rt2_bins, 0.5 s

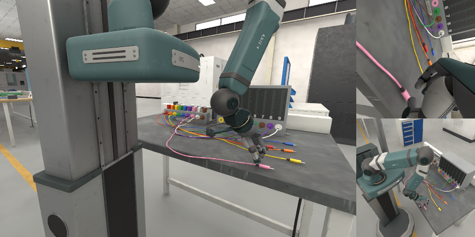R 341 213 27, 47 -15 -87, 30 95 0, 11, tips 17 28 106, 18 66 108, 6 43 74. Base. Camera 261 -334 260, -34 92 -20, 94 35 0

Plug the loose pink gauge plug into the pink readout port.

0 131 129 106 128 128 126 243 128 133 128 128 124 128 128 128 128 128 128 128
